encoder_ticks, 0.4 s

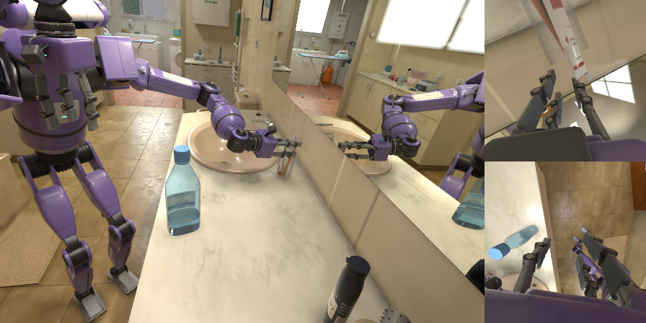R joints 151 75 -94 118 -56 89 133, 450 -99 1189, 0 0 -100, -88 -47 0, 60. L joints 54 74 -40 95 -6 -89 -90, 664 580 982, 48 86 -17, -84 51 21, 30. Torso joints 426. Camera 1050 -301 1413, -50 71 -49, 78 62 9
3766,2900,978,3386,1410,3062,3560,60,2666,2894,1592,3128,1982,1030,1026,30,426

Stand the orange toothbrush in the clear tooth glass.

3767,2901,978,3386,1410,3062,3560,60,2663,2898,1595,3164,1984,998,1022,30,426
